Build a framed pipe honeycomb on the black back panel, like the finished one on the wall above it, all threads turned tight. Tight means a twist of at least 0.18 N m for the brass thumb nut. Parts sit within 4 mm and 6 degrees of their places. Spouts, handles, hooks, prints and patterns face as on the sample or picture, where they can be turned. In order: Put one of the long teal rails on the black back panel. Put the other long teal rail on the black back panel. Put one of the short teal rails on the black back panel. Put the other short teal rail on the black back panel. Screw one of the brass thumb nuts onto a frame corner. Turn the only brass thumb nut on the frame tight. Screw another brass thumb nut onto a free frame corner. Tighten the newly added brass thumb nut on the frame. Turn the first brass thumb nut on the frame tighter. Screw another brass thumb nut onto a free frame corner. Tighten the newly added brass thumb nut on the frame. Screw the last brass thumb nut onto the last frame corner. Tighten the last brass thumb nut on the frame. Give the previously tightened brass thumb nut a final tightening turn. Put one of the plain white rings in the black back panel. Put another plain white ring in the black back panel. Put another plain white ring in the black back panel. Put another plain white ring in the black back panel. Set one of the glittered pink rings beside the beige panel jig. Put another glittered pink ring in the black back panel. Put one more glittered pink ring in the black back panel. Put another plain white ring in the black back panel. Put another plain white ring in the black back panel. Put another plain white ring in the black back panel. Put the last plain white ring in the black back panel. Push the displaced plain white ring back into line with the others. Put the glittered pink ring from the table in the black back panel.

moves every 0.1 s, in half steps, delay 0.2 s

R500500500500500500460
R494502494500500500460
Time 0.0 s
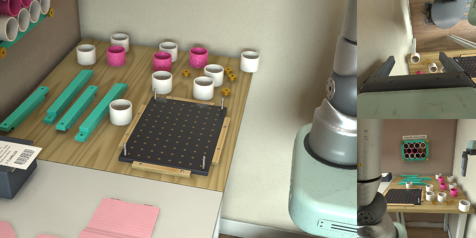C534 R596619596500600500476500403109e601541508

R483506486500500500460
R464510471500500500470
R446516455
R431520442
R425524437
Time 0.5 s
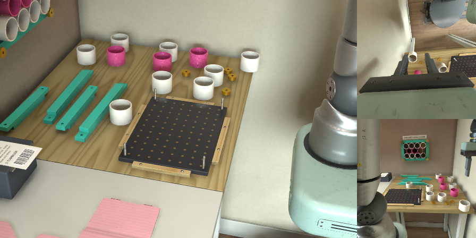C534 R589621590500600500476500403040e600541503

R423524435
R422524434
R421524436
R421524436
R422524437
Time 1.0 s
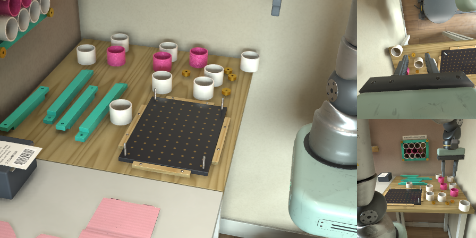C534 R568628573500600500476501403040e600540493

R423524435
R423524435
R422522434
R421524436
R422524437500502500500
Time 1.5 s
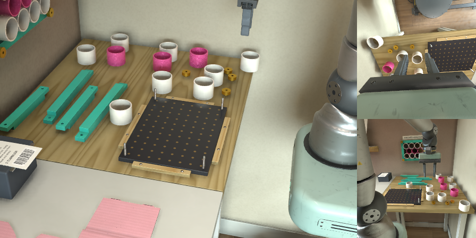C534 R546634555500600501476501403040e599540490

R422524437
R423524435
R425524437
R426522438
R435520447
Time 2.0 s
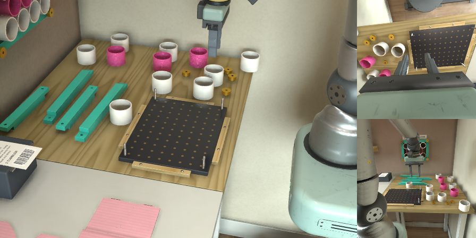C534 R523642535501600501475501403040e593540496

R448516456499500501500
R464510471
R477506481
R487504490
hold
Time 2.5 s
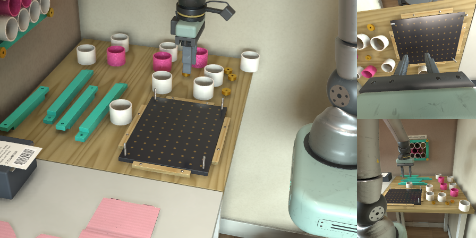C534 R512645526500600500475500403040e586542501

hold
hold
R489506506500490500500
R475512515500476500500e477510536
R451524528500458500500
R433532539500442500500
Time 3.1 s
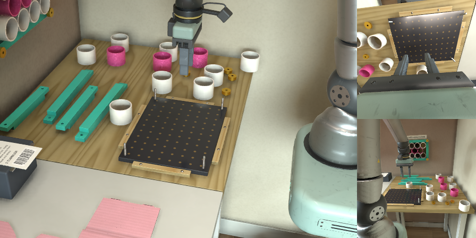C534 R510646527500600500480500402040e584543505

R418540543500432500500
R415542546500426500500
R414542548500424500500
R412542546499426501500
R412542549500426503500
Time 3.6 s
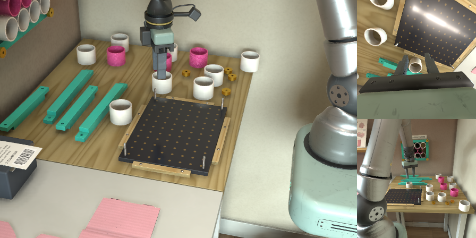C534 R488657539501600500545499411040e565555527

R415542549501426501500
R419546545501430501500
R427550539501436501500e445582547
R448552528501454501500
R469550518500474500500
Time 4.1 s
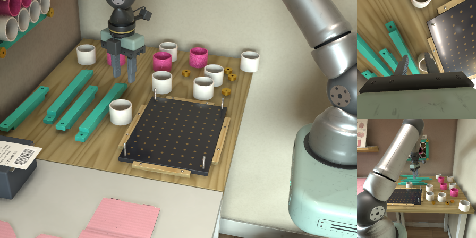C534 R467668551501600500588499453040e548576542

R485538507501488501500
R494524503
R500510500
hold
hold
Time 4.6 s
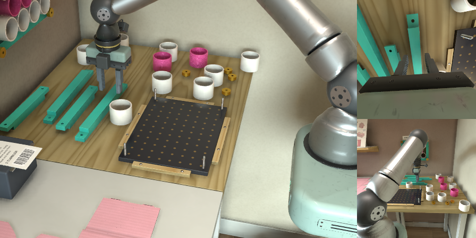C534 R461678554500600501595500470040e543583545

hold
R499510499
R499520499497498500500
R499526499
R501526501500500500500
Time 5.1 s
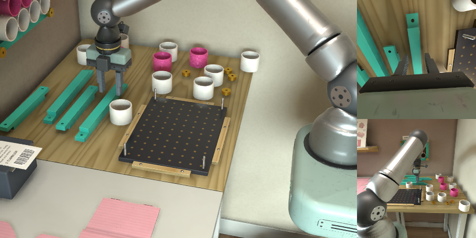C534 R461680554500600500596500470040e543585546

R500522500
R500516500
R500510500
hold
hold
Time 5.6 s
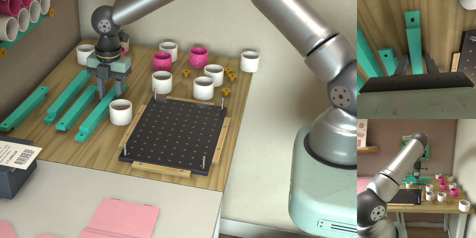C534 R461685554500600500596500470040e542587546

R500500500500500500460
hold
hold
hold
hold
